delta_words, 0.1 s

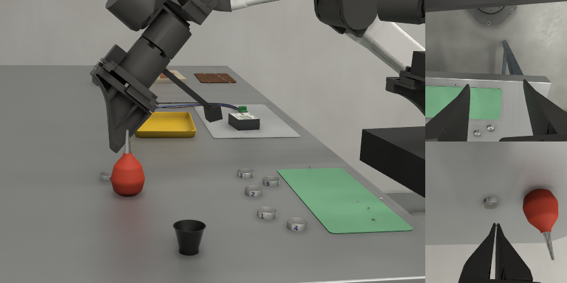R -132 258 937, -60 77 -24, 24 -11 -96, 2. L 328 206 797, -3 100 -1, 31 0 -95, 75. Camera 313, 1 26 97, 100 -3 0

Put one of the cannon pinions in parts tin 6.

R left 4 down 6 away 1 close 1 L right 0
